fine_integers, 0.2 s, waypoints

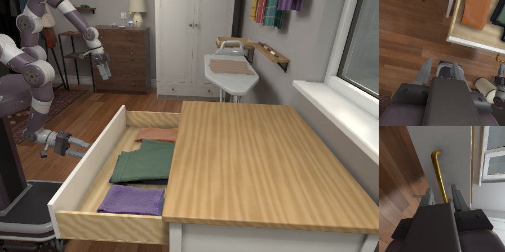R 448 -188 69, 94 0 -34, 34 -3 94, 47. L 425 233 292, 26 3 -97, 6 -100 -2, 49. Base. Camera 937 -1154 680, -3 90 -43, 100 5 3
44762,-18781,6897,14874,14406,10507,4707,42468,23273,29172,-30886,-956,-4050,4933,0,0,0

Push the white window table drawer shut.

47359,-18642,5897,14913,14341,10538,4707,42432,23298,29179,-30894,-957,-4140,4934,34,-40,8
